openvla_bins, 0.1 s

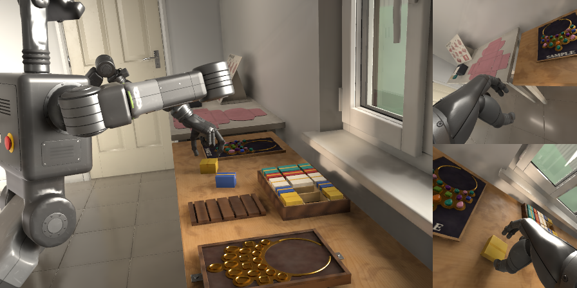R -31 26 1359, 9 96 27, 99 -5 -15, 59, tips 15 10 124, 24 84 125, 6 83 125, -10 41 66, -21 39 59. L -312 -128 1609, 8 96 28, -72 25 -65, 47, tips 15 -16 125, 24 -78 125, 6 -78 126, -10 -40 66, -22 -39 59. Base. Camera 466, -8 -96 -28

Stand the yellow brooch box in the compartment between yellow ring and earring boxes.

128 128 128 128 128 128 157 128 128 128 128 128 128 128 128 128 128 128 128 128 128 128 128 128 128 128 128 128 126 128 128 128 128 128 128 128 128 128 128 128 128 128 128 128 128 128 128
